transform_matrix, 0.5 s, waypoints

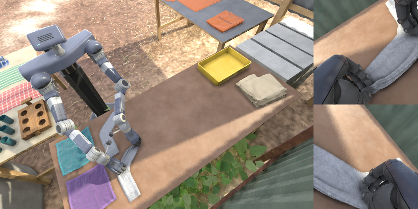R 748 -189 814, 1 8 -100, 95 31 4, 0, tips 17 52 117, 21 58 124, 4 57 122, -12 60 122, -28 62 109. L 694 -34 813, 4 -9 -100, -100 -1 -4, 0, tips 17 -44 120, 21 -57 124, 4 -59 123, -13 -58 121, -28 -60 109. Base. Camera 1164 -117 1959, -43 32 -84, 70 70 -9
right matrix: -0.316 0.949 0.013 0.748 0.946 0.314 0.079 -0.189 0.070 0.037 -0.997 0.814; gripper: 0.000; thumb: 0.017 0.052 0.117; index: 0.021 0.058 0.124; middle: 0.004 0.057 0.122; ring: -0.012 0.060 0.122; little: -0.028 0.062 0.109
left matrix: 0.003 -0.999 0.038 0.694 -0.996 -0.006 -0.085 -0.034 0.086 -0.038 -0.996 0.813; gripper: 0.000; thumb: 0.017 -0.044 0.120; index: 0.021 -0.057 0.124; middle: 0.004 -0.059 0.123; ring: -0.013 -0.058 0.121; little: -0.028 -0.060 0.109
base: 0.000 0.000 0.000

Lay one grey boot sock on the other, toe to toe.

right matrix: -0.315 0.949 0.011 0.751 0.946 0.313 0.079 -0.188 0.072 0.035 -0.997 0.811; thumb: 0.015 0.041 0.124; index: 0.021 0.056 0.125; middle: 0.004 0.056 0.125; ring: -0.012 0.055 0.122; little: -0.028 0.058 0.109
left matrix: 0.007 -0.999 0.031 0.697 -0.996 -0.010 -0.085 -0.033 0.085 -0.031 -0.996 0.809; thumb: 0.020 -0.071 0.106; index: 0.020 -0.040 0.116; middle: 0.004 -0.050 0.121; ring: -0.013 -0.054 0.121; little: -0.027 -0.056 0.109
